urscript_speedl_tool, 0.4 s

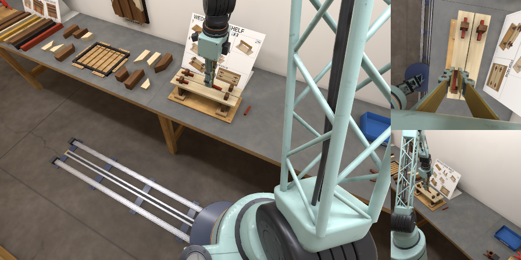R 65 597 616, -2 100 0, 44 1 90, 10. Base. Camera 780, 0 86 51, 100 0 0

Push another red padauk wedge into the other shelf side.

speedl(in_tool([-0.023, 0.011, 0.093, 0.00, 0.01, 0.01]), a=5)
rq_move(255)
set_base([0.000, 0.000, 0.000])
